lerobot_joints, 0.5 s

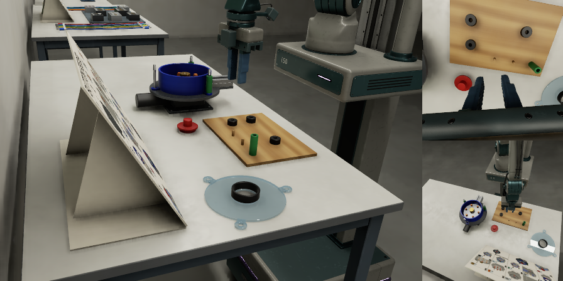R joints -25 26 -5 122 4 32 5, 449 144 165, -1 -1 -100, -22 98 -1, 27. Torso joints 612. Base. Camera 897 982 431, -38 -82 -42, -92 40 4
{"j1.pos": -24.9, "j2.pos": 26.2, "j3.pos": -5.2, "j4.pos": 122.5, "j5.pos": 3.7, "j6.pos": 31.9, "j7.pos": 4.7, "grip.pos": 24, "t1.pos": 611.9, "forward.pos": 0.0, "left.pos": 0.0, "turn_left.pos": 0.0}

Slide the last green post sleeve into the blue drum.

{"j1.pos": -38.1, "j2.pos": 37.5, "j3.pos": -7.1, "j4.pos": 113.0, "j5.pos": 8.4, "j6.pos": 30.3, "j7.pos": 26.6, "grip.pos": 24, "t1.pos": 611.9, "forward.pos": 0.1, "left.pos": 0.0, "turn_left.pos": 0.0}
